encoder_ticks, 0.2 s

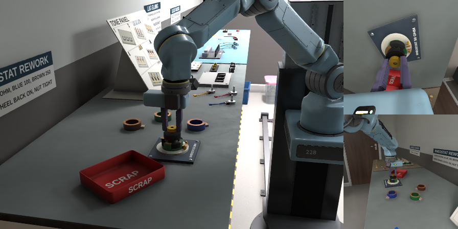R joints 58 44 25 75 -41 78 -50, 492 -423 69, 0 0 -100, 7 100 0, 23. Torso joints 430. Camera 1278 -253 405, -91 -21 -35, -22 98 -2
2711,2545,2336,2898,1583,2932,1484,23,430

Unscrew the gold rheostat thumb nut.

2745,2551,2389,2907,1539,2936,1203,16,430
